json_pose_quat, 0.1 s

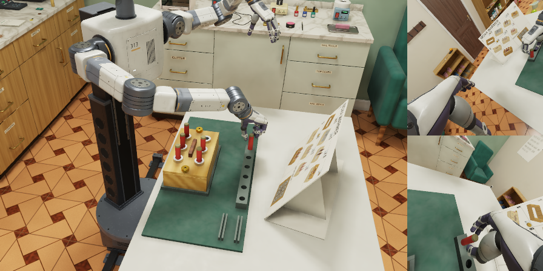R 598 77 957, 0 0 -100, 30 95 0, 29, tips 15 25 124, 24 69 125, 7 69 125, -10 40 66, -21 39 60. L 403 425 1193, 0 0 -100, -100 0 0, 96, tips 15 12 123, 21 -106 124, 4 -106 125, -13 -107 122, -28 -104 102. Base. Camera 1189 -981 1810, -50 64 -58, 78 62 2
{"right": {"position": [0.598, 0.077, 0.957], "rotation": [0.000, -0.150, -0.989, 0.002], "gripper": 0.029, "thumb": [0.015, 0.025, 0.124], "index": [0.024, 0.069, 0.125], "middle": [0.007, 0.069, 0.125], "ring": [-0.010, 0.040, 0.066], "little": [-0.021, 0.039, 0.060]}, "left": {"position": [0.403, 0.425, 1.193], "rotation": [0.000, -0.707, 0.707, 0.000], "gripper": 0.096, "thumb": [0.015, 0.012, 0.123], "index": [0.021, -0.106, 0.124], "middle": [0.004, -0.106, 0.125], "ring": [-0.013, -0.107, 0.122], "little": [-0.028, -0.104, 0.102]}, "base": [0.000, 0.000, 0.000]}

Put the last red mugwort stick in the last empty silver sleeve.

{"right": {"gripper": 0.013, "thumb": [0.015, 0.031, 0.124], "index": [0.024, 0.063, 0.125], "middle": [0.007, 0.063, 0.125]}}
